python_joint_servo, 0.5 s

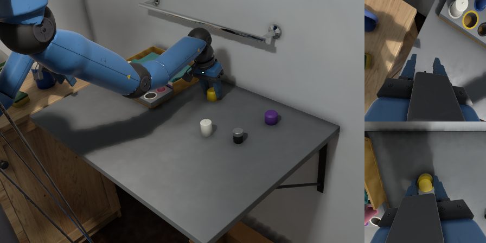R joints -6 38 55 0 -81 0, 697 -156 31, 21 2 -98, 10 -100 0, 40. L joints 13 -12 132 0 -99 0, 410 290 92, 36 8 -93, 22 -98 0, 46. Torso joints 687. Base. Camera -323 -1035 846, 57 59 -57, 65 -75 -12
right.servo_j([-0.096, 0.669, 0.954, 0.001, -1.412, -0.003])
right.gripper.move(0.040)
left.servo_j([0.219, -0.202, 2.311, -0.002, -1.728, 0.003])
left.gripper.move(0.046)
torso.move(0.687)
base.move(0.000, 0.000, 0.000)

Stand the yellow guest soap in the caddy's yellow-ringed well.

right.servo_j([-0.097, 0.666, 1.003, 0.001, -1.458, -0.002])
right.gripper.move(0.035)
